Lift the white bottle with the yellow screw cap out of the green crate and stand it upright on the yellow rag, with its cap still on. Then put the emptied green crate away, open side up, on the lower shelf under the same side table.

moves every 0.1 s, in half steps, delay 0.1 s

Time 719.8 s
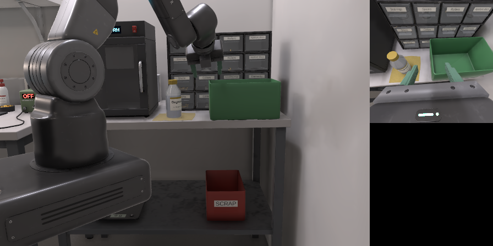C513 R518517522511565575599492493070e470407442

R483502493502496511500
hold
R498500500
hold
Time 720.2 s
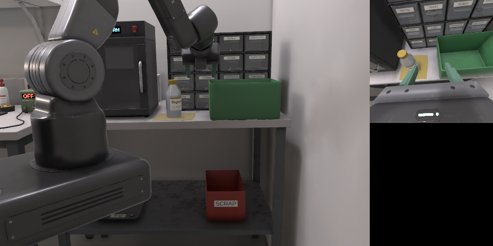C513 R513518520504564577600500495070e471407441

hold
R513500496500500500488
R525504496500500500468
R536512506
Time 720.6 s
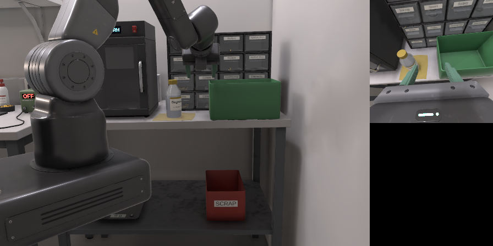C513 R514518520504564577600500495070e472407441

R536524518500498500463
R524538538
R511546555500500500473
R502544553
